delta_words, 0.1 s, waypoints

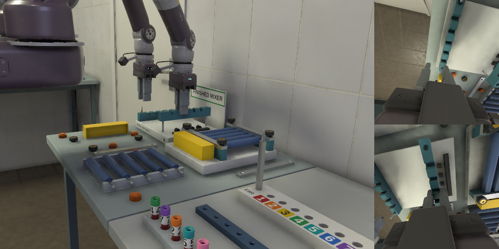R -11 242 1105, 0 100 0, 52 0 -85, 17. L -149 226 1241, 0 100 0, 52 0 -85, 31. Base. Camera 339, 1 25 97, 100 -3 0

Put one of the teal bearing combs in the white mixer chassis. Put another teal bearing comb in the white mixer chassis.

R down 8 tipaway 0 close 17 L right 0 tipaway 0 B500500500
